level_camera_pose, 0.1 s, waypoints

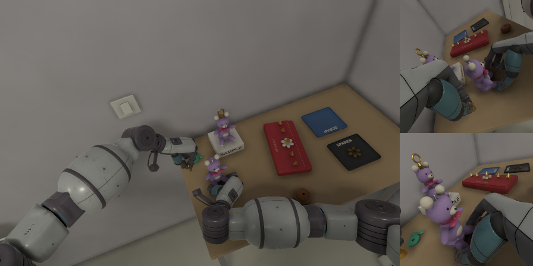R -60 854 452, -36 71 61, 86 -1 52, 39, tips 23 18 153, 22 99 154, 9 55 79. L -170 778 499, 0 100 0, -88 0 -47, 0, tips 21 -48 153, 26 -61 154, 9 -54 85. Base. Camera 872, -13 76 63, 99 16 0
R485713363464571561586499552039t500500500i500500500m500500500 L457694375500600500412500453000t500500500i500500500m500500500 B500500500

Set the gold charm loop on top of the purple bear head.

R485714363463571560585500552024t500522497i502478497 L459674375500600500423500436000t502484495i502511496m500499496 B500500499
